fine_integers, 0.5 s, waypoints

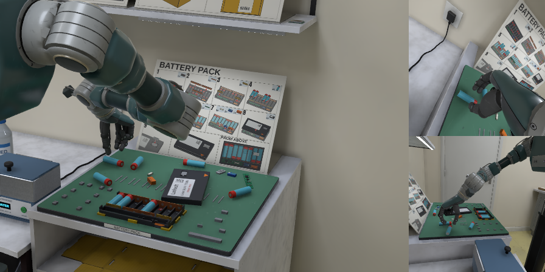R 566 68 65, 0 1 -100, 99 -16 0, 30, tips 15 25 125, 23 69 126, 6 70 126, -10 40 66, -21 40 59. Base. Camera -780 -726 677, 88 34 -34, 37 -93 4
56587,6790,6469,-23863,-20307,-77,2999,1482,2460,12465,2338,6937,12567,634,6982,12568,-968,4016,6597,-2144,3957,5949,0,0,0

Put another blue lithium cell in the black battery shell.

56798,7047,5145,-24056,-20111,49,3015,1502,2525,12466,2324,6894,12563,634,6884,12517,-971,4023,6547,-2136,3939,5870,-8,-16,1
